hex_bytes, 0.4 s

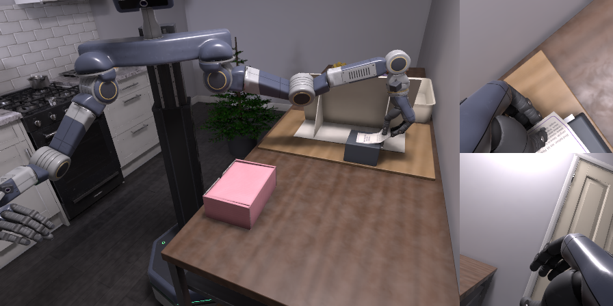R -440 431 466, 85 52 -10, 47 -82 -33, 37, tips 15 21 124, 21 72 125, 3 73 125, -12 73 122, -27 75 109. L 505 469 889, -37 91 20, -80 -42 44, 0, tips 15 -39 123, 20 -51 124, 4 -49 125, -13 -47 121, -27 -69 109. Base. Camera 587, -4 49 87, 100 8 0

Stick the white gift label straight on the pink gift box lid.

8008008008008008009DA8008008008008008008008008008008008008008008007FC9726A48CC7EE800FFF800800800800800800800800800800800800800800800800800800
